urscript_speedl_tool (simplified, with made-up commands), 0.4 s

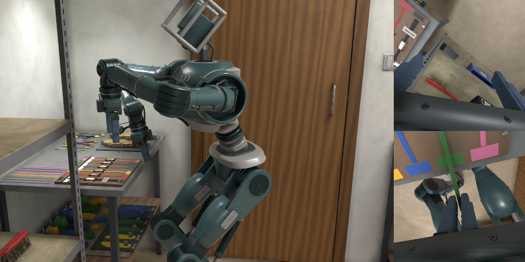R -205 540 1605, 23 97 -3, 13 0 99, 7. L -270 351 1288, 0 100 0, 34 0 -94, 110. Base. Camera 582, 0 26 97, 100 0 0

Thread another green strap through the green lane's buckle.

right: speedl(in_tool([0.098, 0.000, 0.003, 0.00, 0.27, 0.00]), a=5)
right: rq_move(238)
left: speedl(in_tool([0.000, 0.000, 0.000, 0.00, 0.00, 0.00]), a=5)
left: rq_move(0)
set_base([0.000, 0.000, 0.000])
